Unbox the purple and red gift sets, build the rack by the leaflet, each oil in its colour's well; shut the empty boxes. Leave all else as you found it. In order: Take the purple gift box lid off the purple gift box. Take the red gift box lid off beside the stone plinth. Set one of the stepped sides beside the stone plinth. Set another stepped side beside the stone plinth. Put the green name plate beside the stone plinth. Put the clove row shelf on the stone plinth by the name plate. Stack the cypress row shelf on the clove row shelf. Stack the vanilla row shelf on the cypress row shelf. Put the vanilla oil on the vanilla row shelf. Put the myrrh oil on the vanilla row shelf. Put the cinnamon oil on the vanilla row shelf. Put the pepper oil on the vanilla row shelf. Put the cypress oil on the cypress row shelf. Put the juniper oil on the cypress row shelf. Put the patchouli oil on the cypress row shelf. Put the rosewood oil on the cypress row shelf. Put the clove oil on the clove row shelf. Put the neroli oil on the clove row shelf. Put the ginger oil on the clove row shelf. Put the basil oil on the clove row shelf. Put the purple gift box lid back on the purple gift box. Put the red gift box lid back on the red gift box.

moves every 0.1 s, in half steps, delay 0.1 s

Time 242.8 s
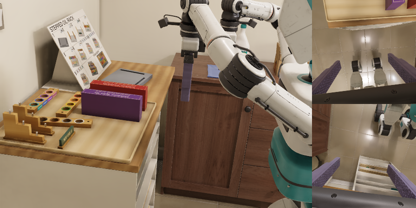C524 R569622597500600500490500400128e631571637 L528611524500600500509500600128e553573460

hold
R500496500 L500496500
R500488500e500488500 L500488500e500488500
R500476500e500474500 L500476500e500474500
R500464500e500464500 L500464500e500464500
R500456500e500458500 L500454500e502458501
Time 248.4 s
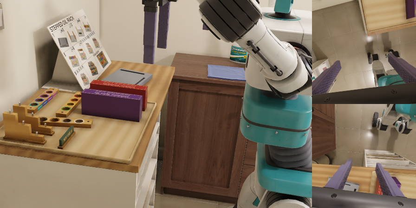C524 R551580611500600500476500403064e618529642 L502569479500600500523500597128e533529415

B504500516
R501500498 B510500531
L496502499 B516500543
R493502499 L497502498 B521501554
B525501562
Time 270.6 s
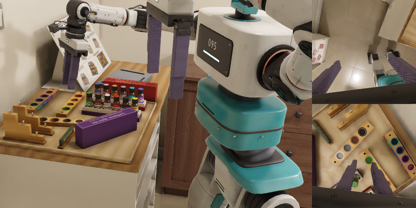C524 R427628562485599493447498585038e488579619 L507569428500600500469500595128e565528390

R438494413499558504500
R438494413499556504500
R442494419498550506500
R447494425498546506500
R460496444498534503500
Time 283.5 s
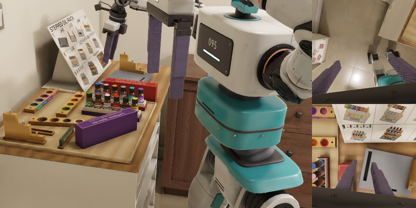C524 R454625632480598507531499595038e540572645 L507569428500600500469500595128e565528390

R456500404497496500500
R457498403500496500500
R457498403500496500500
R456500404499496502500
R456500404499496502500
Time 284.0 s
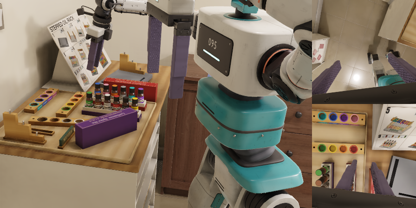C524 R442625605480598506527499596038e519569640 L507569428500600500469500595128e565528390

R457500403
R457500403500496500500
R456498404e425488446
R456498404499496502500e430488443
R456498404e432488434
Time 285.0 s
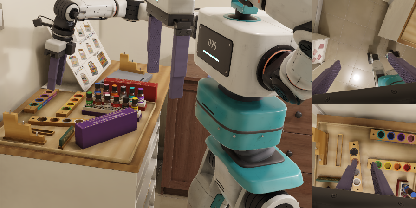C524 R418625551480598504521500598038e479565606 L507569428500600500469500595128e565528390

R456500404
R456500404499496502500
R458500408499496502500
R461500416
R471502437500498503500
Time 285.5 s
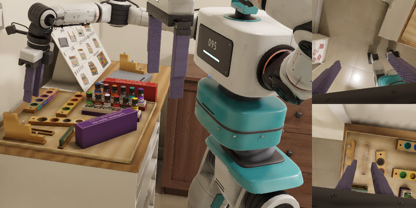C524 R407625524480598504518500598038e469565579 L507569428500600500469500595128e565528390

R481506462
R490506484
hold
hold
hold
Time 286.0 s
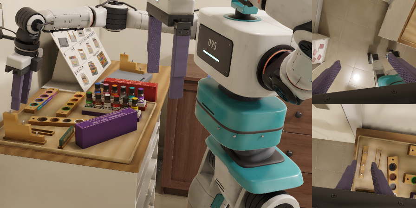C524 R403626515479598504517500598038e468565566 L507569429500600500469500595128e565528390

R499516502498498499500
R499536502
R500562503
R502578501
R500580500
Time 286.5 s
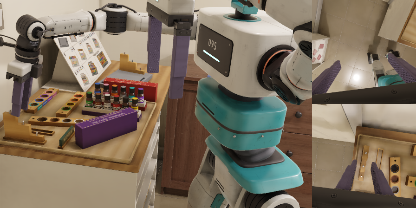C524 R402634515479598503517500599038e468569567 L507569428500600500469500595128e565529390

R500568500
R500550500
R500534500
R500516500
hold
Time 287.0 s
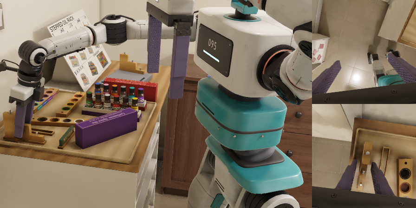C524 R403650515479598503517500599038e468577567 L507569428500600500469500595128e565529390

R500500500
R500500500500500500462
hold
hold
hold
hold
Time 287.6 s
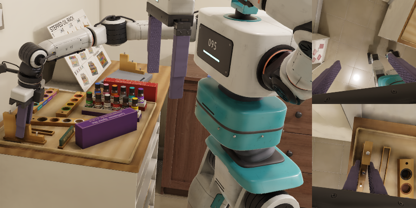C524 R403651515479598503517500599014e468577567 L507569428500600500469500595128e565529390

hold
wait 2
R499488502
R501474506
R507462521
R514456541
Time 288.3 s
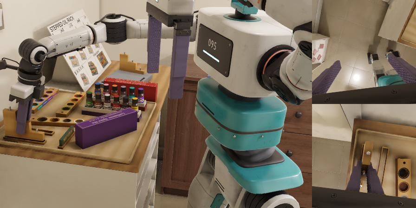C524 R403647516479598503517500599013e468576568 L507569428500600500469500595128e565529390

R521458567
R531464587500502500500
R534468596500504497500
R533472597500504497500
R533472597e537484590
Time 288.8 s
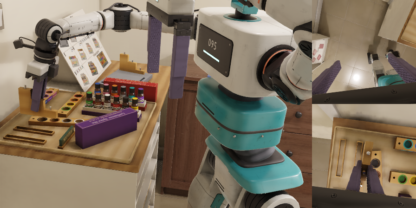C524 R410637537479598503518501598013e472571590 L507569429500600500469500595128e565529390

R536470597501502498500e540480582
R536470597501504498500
R534470596501504498500
R536470594501504498500
R537472595501504498500
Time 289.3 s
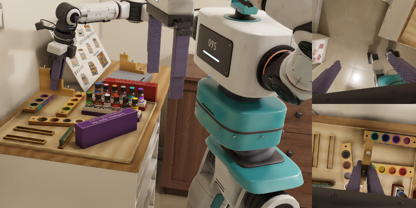C524 R419629564479598504521501598013e484567614 L507569428500600500469500595128e565529390

R539480596
R540490598501504498500
R540498598
R540500598501504498500
R543502597500506500500
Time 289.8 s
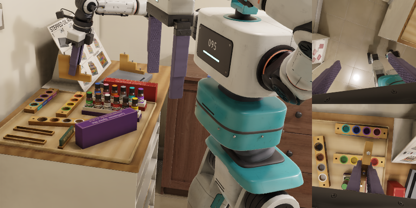C524 R430625591479598505524500597013e501568631 L507569428500600500469500595128e565529390

R546502594500506500500
R547506593501504498500
R548510594501504498500
R551512591500506500500
R555516589500508500500
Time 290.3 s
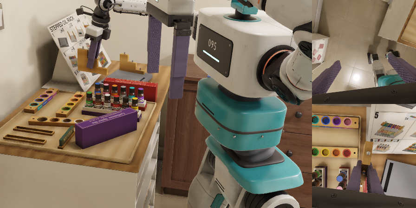C524 R442627617479598506529500596013e523570642 L507569428500600500469500595128e565529390

R557528583501506498500
R556542572501506498500e569510509 Le498500499
R552558556501506498500e563512504
R545564540500506500500
R529554525
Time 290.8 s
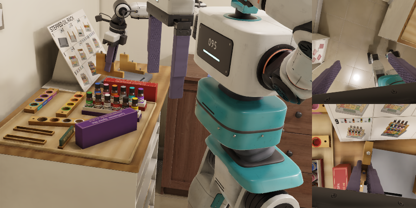C524 R457638637480598507534500594013e543572645 L507569429500600500469500595128e565529390

R514538511500502500500
R506520502
R502506501
hold
hold
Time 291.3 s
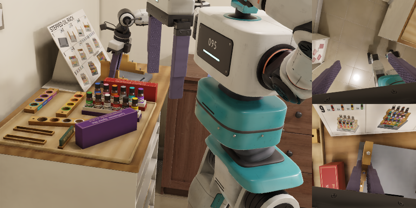C524 R460646639481598508536500593013e547572645 L507569428500600500469500595128e565529390

R498500499502500501500
R498502499503500505500
R498504499503500510500
R500508500501500508500
R500510500
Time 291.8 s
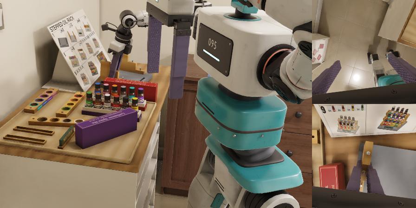C524 R460646639476597509536500593013e549572645 L507569428500600500469500595128e565529390

R503508500
R504504498
R504502498498500496500
R501504498498500493500
R498508499498500493500
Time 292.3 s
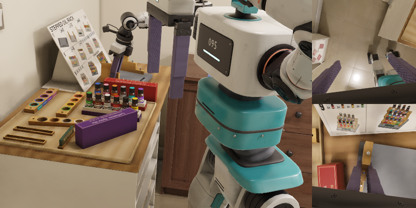C524 R460648639477597508536500593013e550572645 L507569428500600500469500595128e565528390

R499510502499500494500
R499510502
R499508502498500499500
R500504500
hold
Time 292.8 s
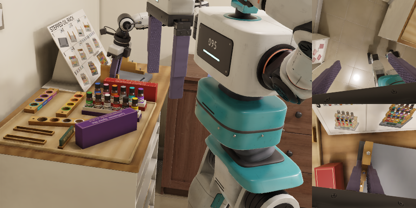C524 R460650639481598507536500593013e546572645 L507569428500600500469500595128e565528390

R500502500
hold
R500502500500500500515
hold
hold
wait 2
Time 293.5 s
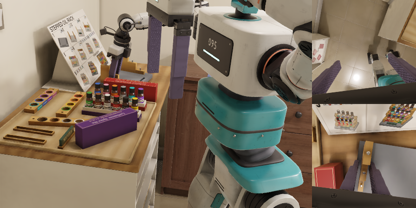C524 R460651639481598507536500593028e546572645 L507569428500600500469500595128e565529390

hold
R500482500
R500462500e503504500
R500436500e503506500
R498418496500500500540e500504500
R494416478500500500540e487500500
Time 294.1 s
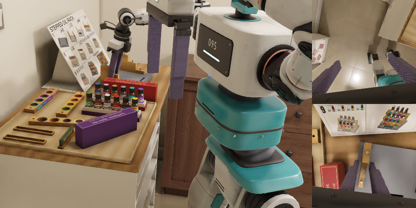C524 R460643639480598507536500593028e548572645 L507569428500600500469500595128e565529390

R492428455501498498540e474500500
R486456428501496498540
R479484407498496499540
R478500399498496499540
R479506397500496500540
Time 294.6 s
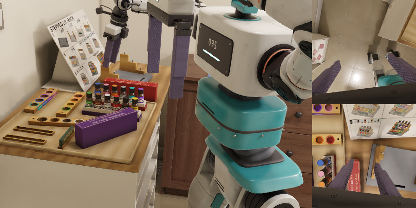C524 R457627624480598507534500594067e540572645 L507569428500600500469500595128e565528390

R481508398500494500533
R481508398
R481508398497496500500
R479506397499494502500
R479506397500494500500
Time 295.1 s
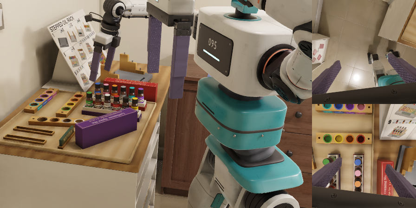C524 R452629596480598506530500595118e521570641 L507569428500600500469500595128e565528390

R481508398500494500500
R478508399
R478506399497496500500e421492446 Le499500502
R481506398497494500500
R481506398499494502500
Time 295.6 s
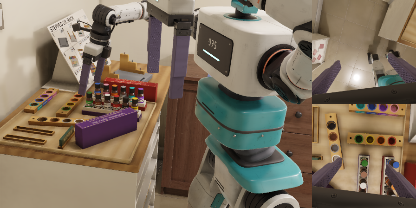C524 R446631567480598506526499597118e497569628 L507569429500600500469500595128e565528390

R481510398499494502500
R478510399
R478512399500496500500
R481514398500494500500e450498418
R481516404499494502500
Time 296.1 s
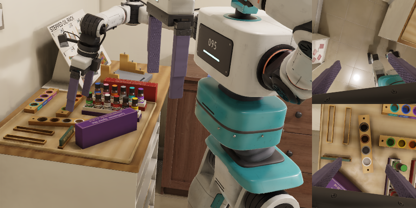C524 R441634539480598505521499598118e479569607 L507569429500600500469500595128e565529390

R483514415
R487514436499496502500
R491510460
R498504480
R499500494
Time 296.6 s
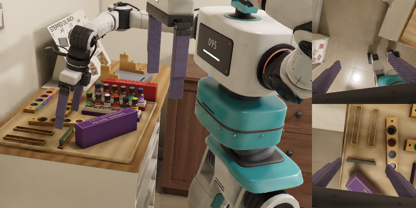C524 R437637519479598504517499598118e471570588 L507569428500600500469500595128e565528390

hold
hold
R500516500
R498536499498500499500
R498552499
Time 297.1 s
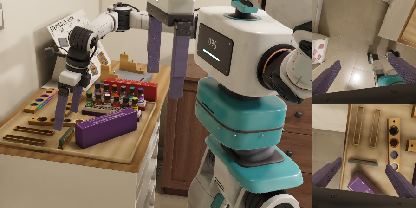C524 R437639518479598504517500598118e471571588 L507569428500600500469500595128e565528390

R498558499
R500550500
R500534500
R500516500
hold
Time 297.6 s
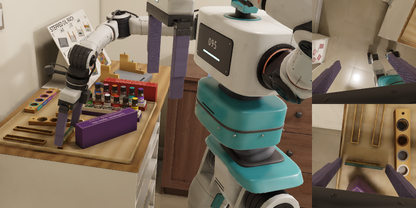C524 R437652518480598503517500598118e471577587 L507569428500600500469500595128e565528390

R500500500
R500500500500500500468
hold
hold
hold
hold
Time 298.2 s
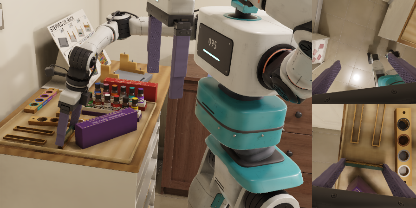C524 R437652518480598503517500598099e471577587 L507569428500600500469500595128e565528390

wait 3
R502488501
R502474504
R504458511
R508444522
R518436542501502498500
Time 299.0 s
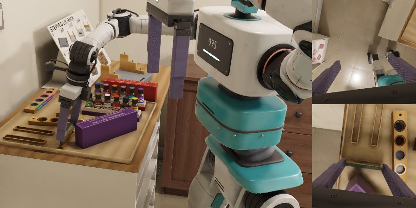C524 R437647519479598503517501598099e471575589 L507569428500600500469500595128e565528390

R525436565501504498500e523466561 Le502500501
R531448580500504500500e535470578
R537462590501504498500
R537470592501504498500
R537472592501504498500
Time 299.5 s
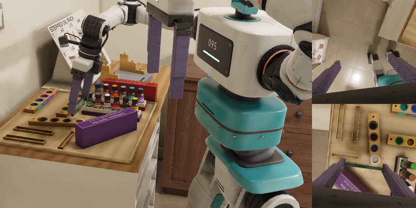C524 R444632537479598503520501598099e479568607 L507569429500600500469500595128e565529390

R539480596501504498500
R539486596501504498500
R539494596501504498500
R539498596501504498500
R539500596501504498500
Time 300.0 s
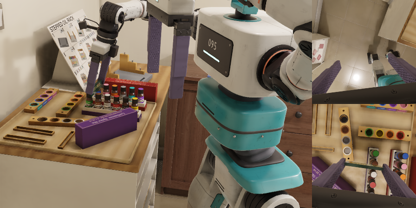C524 R454627563479598504523501597099e499568629 L507569428500600500469500595128e565529390

R538502598503504500500
R538502598503504500500
R539500596501506498500
R539500596
R537502595501504498500e606514514
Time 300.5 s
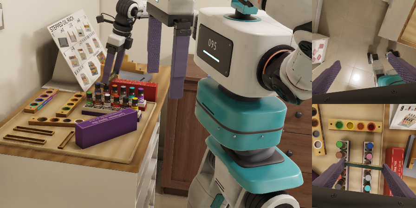C524 R465627590479598505527501596099e528570643 L507569428500600500469500595128e565529390

R537504595e599518507
R539508596503504500500e595514498
R539512596503506500500e592510493
R537514595500506500500e581508487
R536518594500504500500e578510485
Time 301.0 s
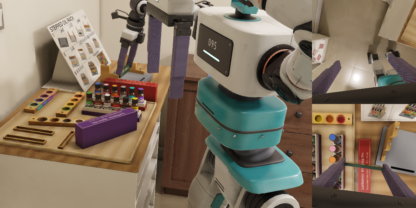C524 R475629617480598507531500595099e556574644 L507569428500600500469500595128e565528390

R537524592502504501500e568508482
R537536590503504500500e559506483
R535544586501504498500e545506485
R531548577500504500500e534506486
R527548569e524508489
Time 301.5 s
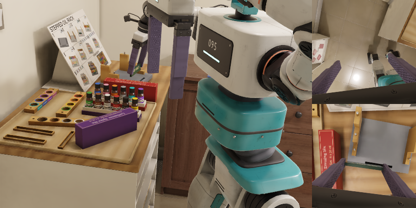C524 R485637642480598507534500594099e573576640 L507569428500600500469500595128e565529390

R519542548502502501500e513510493
R510530526
R505516509
hold
R500500500
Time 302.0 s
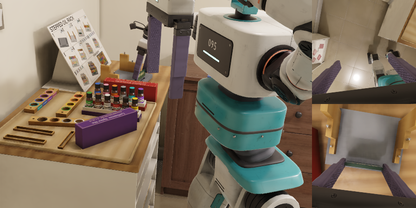C524 R489647653480598507535500594099e577578638 L507569428500600500469500595128e565529390

hold
R498500499501500498500
R500504500505500497500
R500508500510500497500
R501510498510500497500
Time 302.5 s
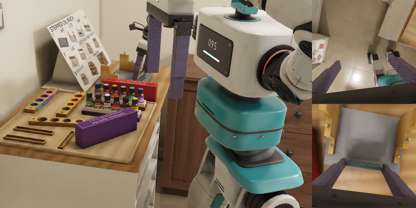C524 R489647653481598510535497593099e576578638 L507569428500600500469500595128e565529390

R501510498507500498500
R500512500504500498500
R498510499
R498506496
R498502496496500502500
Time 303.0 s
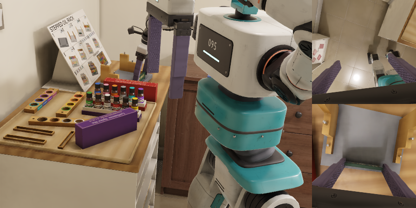C524 R489650653483597515535492593099e575577639 L507569429500600500469500595128e565529390

R500504497492500504500
R500506500492500504500
R500508500493500502500
R500510500494500501500
R500510500
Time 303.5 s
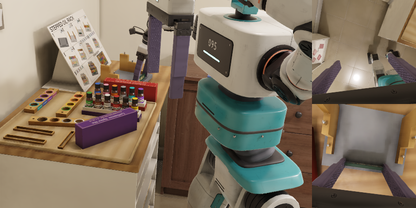C524 R489652653481598509536499593099e576578638 L507569428500600500469500595128e565529390

R500510500499500502500
hold
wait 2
R500510500501500498500
R502514501
R502516501502500497500
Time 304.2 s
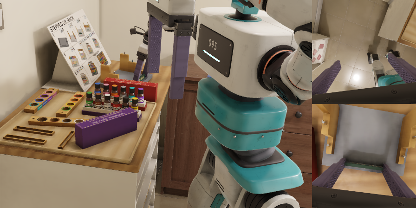C524 R489652653479598508536500593099e577578638 L507569428500600500469500595128e565529390

Re494510501
hold
hold
hold
R502510501502500497514
R502504501502500497511
